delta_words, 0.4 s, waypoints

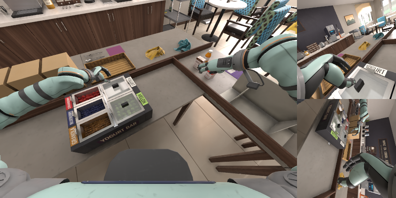R 258 298 347, 12 82 56, -98 0 21, 28, tips 13 19 104, 18 60 105, 3 60 106. L -224 394 408, 37 89 26, 15 22 -96, 27, tips 12 -19 105, 20 -59 105, 6 -59 105. Base. Head 0 50. Camera 607, 0 83 56, 100 0 0

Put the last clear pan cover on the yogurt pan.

R right 0 open 1t500500500i500499500m500500500 L left 10 up 28 near 17 tipaway 7 cw 21 tipleft 17 open 1t500500500i500500500m500500500 B500500500 E500500
